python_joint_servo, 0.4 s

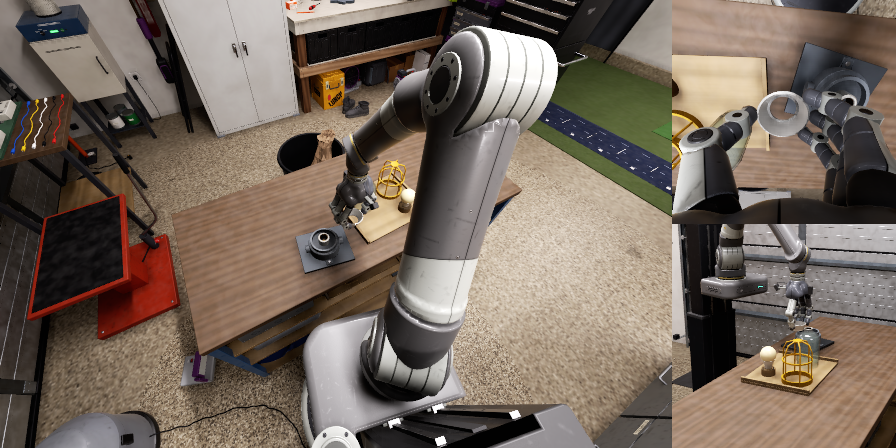R joints 29 26 26 118 -27 46 -111, 520 -51 142, 0 2 -100, -26 96 2, 70, tips 0 -48 176, 30 32 178, 0 45 178, -30 33 178. Torso joints 829. Camera 11 139 838, 57 -14 -81, -25 -97 0
arm.servo_j([0.514, 0.447, 0.453, 2.067, -0.478, 0.800, -1.937])
arm.gripper.move(0.070)
arm.move_thumb(0.000, -0.048, 0.176)
arm.move_index(0.030, 0.032, 0.178)
arm.move_middle(0.000, 0.045, 0.178)
arm.move_ring(-0.030, 0.033, 0.178)
torso.move(0.829)

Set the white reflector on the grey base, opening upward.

arm.servo_j([0.376, 0.411, 0.487, 2.131, -0.470, 0.777, -1.768])
arm.gripper.move(0.067)
arm.move_thumb(0.000, -0.045, 0.176)
arm.move_index(0.030, 0.031, 0.177)
arm.move_middle(0.000, 0.044, 0.178)
arm.move_ring(-0.030, 0.030, 0.177)
